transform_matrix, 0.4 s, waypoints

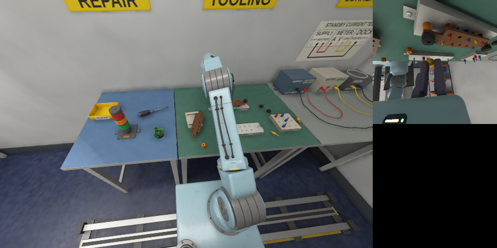R 625 -82 110, -47 -32 -82, 57 -82 -1, 11. Base. Camera 17 178 585, 64 -6 -77, -10 -100 0
matrix: 0.673 0.574 -0.467 0.625 0.475 -0.819 -0.321 -0.082 -0.567 -0.006 -0.824 0.110; gripper: 0.011
base: 0.000 0.000 0.000

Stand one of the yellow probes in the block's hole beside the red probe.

matrix: 0.673 0.573 -0.467 0.625 0.476 -0.819 -0.319 -0.083 -0.566 -0.007 -0.824 0.110; gripper: 0.002
base: 0.000 0.010 0.000
